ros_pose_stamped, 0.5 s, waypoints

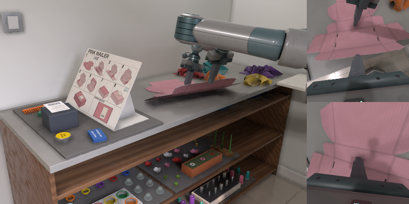R 777 -114 858, 1 37 -93, -41 -85 -34, 0. L 577 -23 971, 32 -13 -94, -39 -92 -1, 0. Base. Camera -78 1256 1381, 58 -73 -35, -78 -63 2
right_pose: {position: {x: 0.7771, y: -0.1139, z: 0.8578}, orientation: {x: -0.960, y: 0.209, z: 0.037, w: 0.184}}
right_gripper: {position: 0.0000}
left_pose: {position: {x: 0.5766, y: -0.0229, z: 0.9707}, orientation: {x: 0.965, y: -0.196, z: 0.170, w: 0.031}}
left_gripper: {position: 0.0000}
base: {forward: 0.0000, left: 0.0000, turn_left: 0.000}

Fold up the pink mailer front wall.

right_pose: {position: {x: 0.7743, y: -0.1128, z: 0.8822}, orientation: {x: -0.959, y: 0.210, z: 0.037, w: 0.185}}
left_pose: {position: {x: 0.5107, y: 0.0047, z: 0.8579}, orientation: {x: 0.979, y: -0.202, z: 0.008, w: 0.001}}
base: {forward: -0.0001, left: 0.0000, turn_left: 0.000}
